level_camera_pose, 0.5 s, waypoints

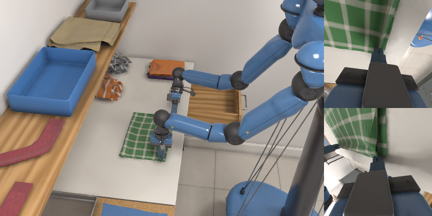R 83 1300 1597, -12 79 -61, 8 62 78, 2. L 20 1297 1306, 1 100 0, 99 -1 -14, 2. Base. Camera 2083, 1 62 79, 100 -2 0
R521825649488579439508562578002 L505824577501600500599499486002 B500500500

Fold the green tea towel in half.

R521825650488579439508562578030 L505824577501600500599499486028
